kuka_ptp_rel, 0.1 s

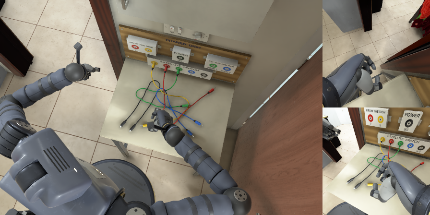R joints 73 49 -102 119 50 -34 76, 419 -37 108, -29 46 -84, 92 37 -11, 10, tips 17 29 106, 18 65 108, 6 43 75, -10 40 66, -21 39 60. L joints 14 46 -20 123 27 -102 150, 487 311 124, 57 -34 -75, 17 -85 51, 11, tips 17 -29 107, 17 -65 108, 7 -43 74, -10 -40 66, -21 -39 59. Torso joints 701. Base. Camera 150 -266 1368, 26 17 -95, 54 -84 0

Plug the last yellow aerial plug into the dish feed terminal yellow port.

R: PTP_REL {A1 1.96, A2 -1.07, A3 -3.88, A4 -2.40, A5 2.23, A6 4.28, A7 -5.55}
L: GRIP(10.5)
